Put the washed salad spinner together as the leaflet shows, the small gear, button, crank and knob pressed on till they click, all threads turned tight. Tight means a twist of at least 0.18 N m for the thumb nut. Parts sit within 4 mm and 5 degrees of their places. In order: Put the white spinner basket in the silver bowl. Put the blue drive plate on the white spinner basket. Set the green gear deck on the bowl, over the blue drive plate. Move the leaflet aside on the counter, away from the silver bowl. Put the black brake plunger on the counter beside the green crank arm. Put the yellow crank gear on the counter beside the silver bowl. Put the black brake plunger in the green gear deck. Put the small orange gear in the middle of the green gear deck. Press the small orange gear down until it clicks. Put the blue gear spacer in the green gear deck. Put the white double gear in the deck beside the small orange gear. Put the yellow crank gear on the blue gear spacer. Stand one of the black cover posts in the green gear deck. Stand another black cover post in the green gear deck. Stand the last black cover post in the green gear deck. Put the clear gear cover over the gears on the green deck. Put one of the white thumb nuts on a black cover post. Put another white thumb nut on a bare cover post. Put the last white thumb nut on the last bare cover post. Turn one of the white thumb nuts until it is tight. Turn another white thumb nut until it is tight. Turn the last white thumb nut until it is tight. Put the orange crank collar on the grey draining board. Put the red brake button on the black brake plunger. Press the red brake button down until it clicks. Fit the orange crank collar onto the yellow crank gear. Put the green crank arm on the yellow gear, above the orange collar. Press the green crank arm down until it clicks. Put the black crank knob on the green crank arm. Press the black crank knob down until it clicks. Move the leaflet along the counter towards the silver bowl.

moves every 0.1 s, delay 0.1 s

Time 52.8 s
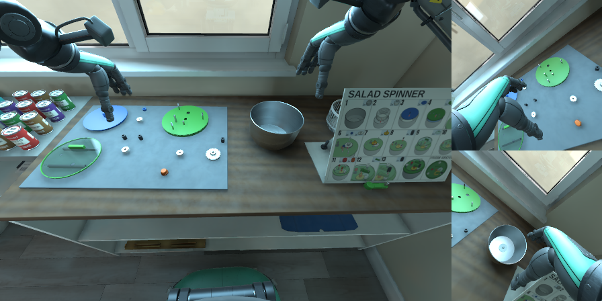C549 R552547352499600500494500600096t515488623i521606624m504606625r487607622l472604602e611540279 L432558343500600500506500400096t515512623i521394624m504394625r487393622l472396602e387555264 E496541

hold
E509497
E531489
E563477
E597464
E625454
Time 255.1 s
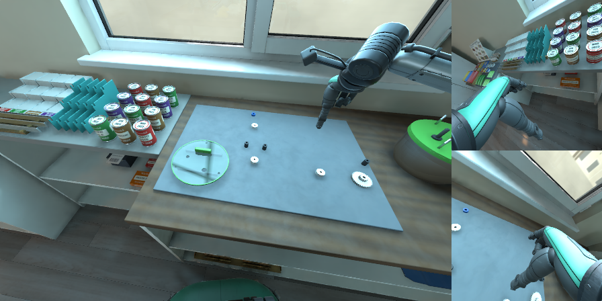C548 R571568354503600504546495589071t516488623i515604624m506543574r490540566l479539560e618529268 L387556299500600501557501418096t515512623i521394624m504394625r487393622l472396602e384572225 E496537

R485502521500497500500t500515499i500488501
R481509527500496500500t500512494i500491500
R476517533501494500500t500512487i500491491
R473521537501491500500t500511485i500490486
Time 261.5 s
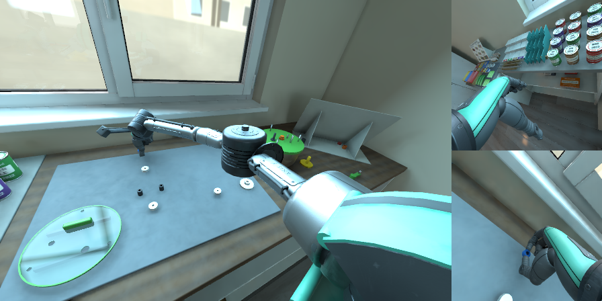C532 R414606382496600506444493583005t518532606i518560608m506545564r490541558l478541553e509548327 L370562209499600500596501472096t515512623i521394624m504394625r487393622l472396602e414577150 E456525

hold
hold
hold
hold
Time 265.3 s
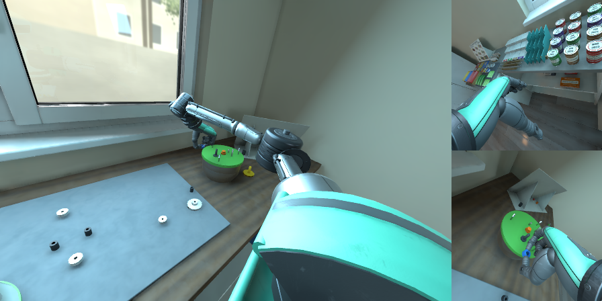C525 R489575410505600504575494565005t517532606i519560608m506545564r490542557l478542552e541537346 L379564176499600500600501498096t515512623i521394624m504394625r487393622l472396602e438579130 E441520

R549490523500518500500
R549493523501516500500
R546496522501514500500
R538503519500511499500
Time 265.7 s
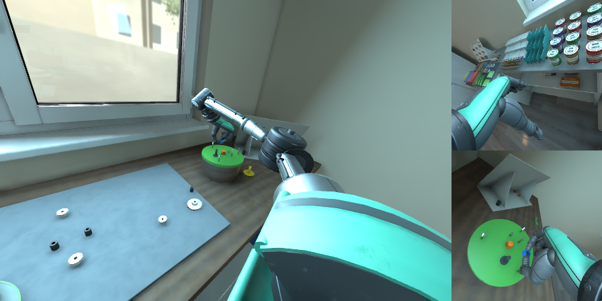C525 R509571420506600503589494544005t517532606i519560608m506545564r490542557l478542552e542536345 L379564176499600500600501498096t515512623i521394624m504394625r487393622l472396602e438579130 E441520

R529509515500508499500
R518513509501505499500
R510512505
R503508502
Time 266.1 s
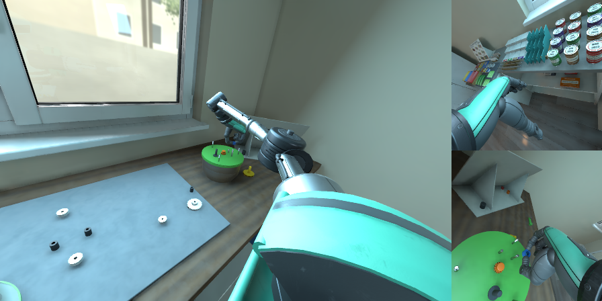C526 R522574426506600502594493533005t517532606i519560608m506545564r490542557l478542552e542537345 L379564176499600500600501498096t515512623i521394624m504394625r487393622l472396602e438579130 E441520

hold
hold
hold
hold
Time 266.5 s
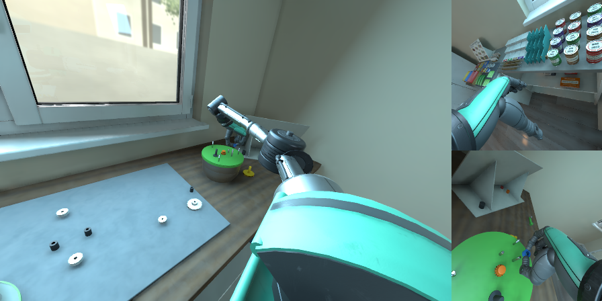C525 R523576427507600502594493532005t517532606i519560608m506545564r490542557l478542552e542537345 L379564176499600500600501498096t515512623i521394624m504394625r487393622l472396602e438579130 E441520

R499503500
R498506500
R497508501
R497508501
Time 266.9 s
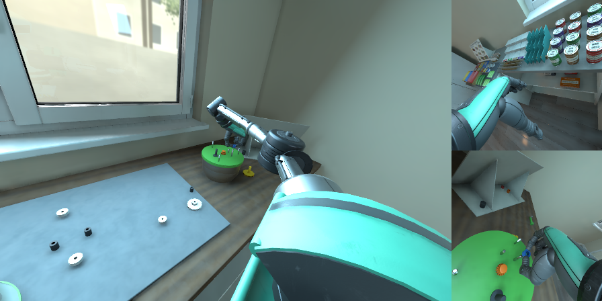C525 R522578427507600502594493532005t517532606i519560608m506545564r490542557l478542552e542538345 L379564176499600500600501498096t515512623i521394624m504394625r487393622l472396602e438579130 E441520

R498506500
R500504500
R501502500
R502503500
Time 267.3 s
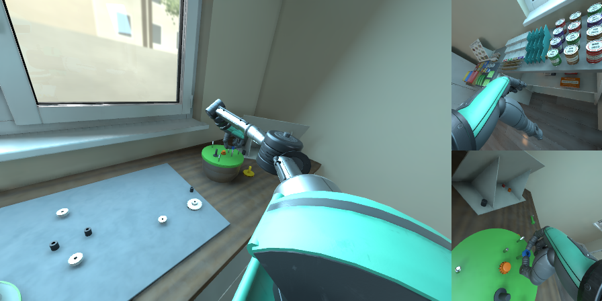C525 R521580427507600502594493532005t517532606i519560608m506545564r490542557l478542552e541539345 L379564176499600500600501498096t515512623i521394624m504394625r487393622l472396602e438579130 E441520

R501503500
R500503500
hold
hold
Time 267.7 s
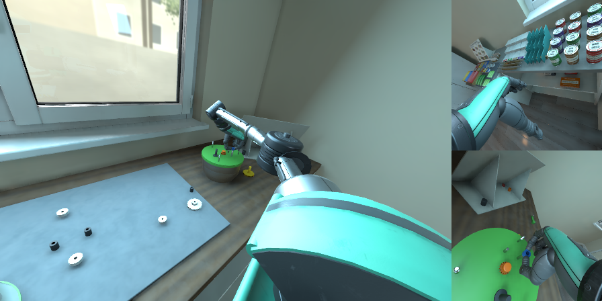C525 R522581427507600502594493532005t517533606i519560608m506545564r490542557l478542552e541539345 L379564176499600500600501498096t515512623i521394624m504394625r487393622l472396602e438579130 E441520

hold
R500505500
R500511500
R500515500
R500515500
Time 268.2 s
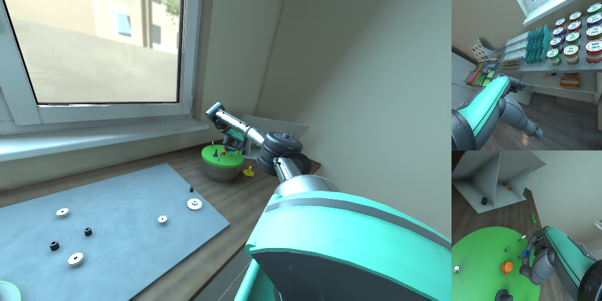C525 R522584427507600502594493532005t517533606i519560608m506545564r490542557l478542552e541540346 L379564176499600500600501498096t515512623i521394624m504394625r487393622l472396602e438579130 E441520

R500513500e501500500
R500510500t500501499i500496498
R500505500i500499500
Rt500499500i500501500
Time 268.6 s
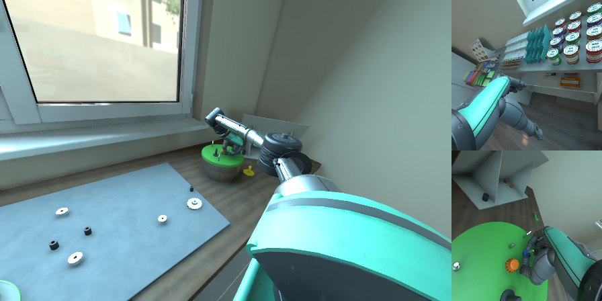C526 R522589427507600502594493532005t517533606i519560608m506545564r490542557l478542552e542540345 L380564176499600500600501498096t515512623i521394624m504394625r487393622l472396602e438579130 E441520

Rt500498500i500501500
Rt500497500i500502499
Rt500497501i500502500
Rt500495500i500506499m500500502r500499501l500499501
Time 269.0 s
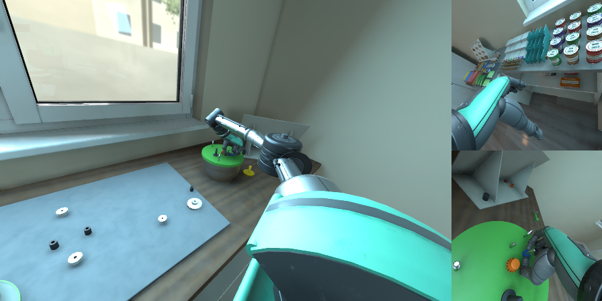C526 R522589427507600502594493532008t517531606i518562608m506545564r490542557l478542552e542540345 L380564176499600500600501498096t515512623i521394624m504394625r487393622l472396602e438579130 E441520

Rt500498500i499504500m500499506r500500502l500498504
Rm500500506r500498506l500499503
Rm500501506l500501503
Rm500500507r500500504l501500503
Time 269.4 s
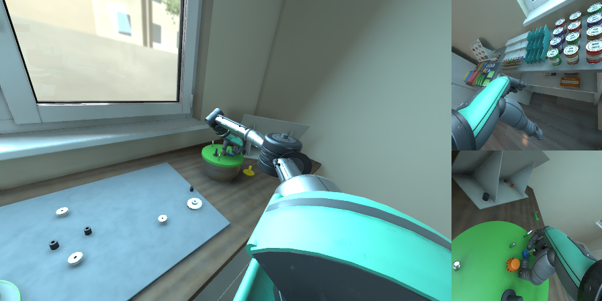C526 R522589427507600502594493532013t517527606i518566608m506544569r490541560l478540555e542540345 L380564176499600500600501498096t515512623i521394624m504394625r487393622l472396602e438579130 E441520

Rm500500504r500500502l501500502
Rm500499502r500500502
Rr500500502l500500501
Rr500500502
R500499500t500498500i499502500l500499501
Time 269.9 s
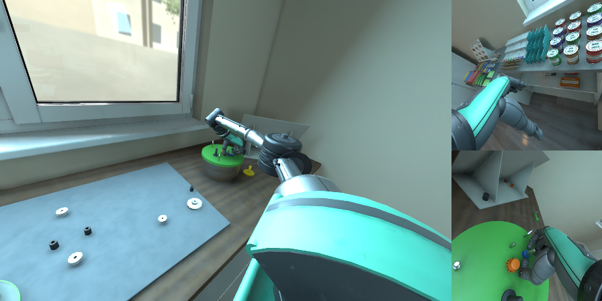C526 R522589427507600502594493532013t517528606i517566608m506544574r490540565l478540558e542540345 L380564176499600500600501498096t515512623i521394624m504394625r487393622l472396602e438579130 E441520

R500491500
R500482499i500502500
R500473499l501499501
R499470497
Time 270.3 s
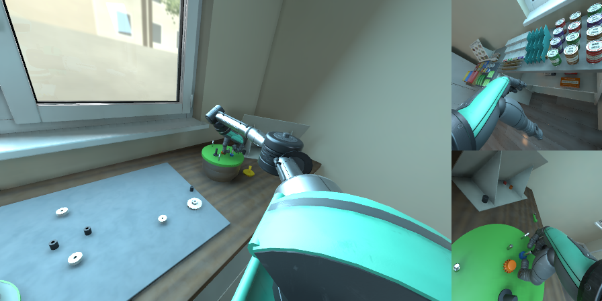C526 R522584427507600502594493532015t517526606i517568608m506544574r490540566l478539559e542539345 L380564176499600500600501498096t515512623i521394624m504394625r487393622l472396602e438579130 E441520

R494474489500498500500
R489483479500495500500
R485495468500492500500
R481505460499489500500
